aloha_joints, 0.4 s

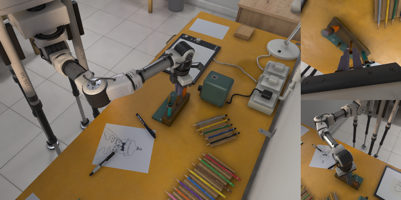R joints 6 94 -81 89 94 -98 -172, 675 348 991, 0 1 -100, 97 -25 -1, 11. Torso joints 648. Base. Camera 1197 -261 1825, -50 43 -75, 64 77 1
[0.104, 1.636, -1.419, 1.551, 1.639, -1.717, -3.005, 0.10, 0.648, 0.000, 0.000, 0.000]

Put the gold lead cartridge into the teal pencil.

[0.092, 1.716, -1.370, 1.509, 1.712, -1.772, -2.987, 0.00, 0.647, 0.000, 0.000, 0.000]
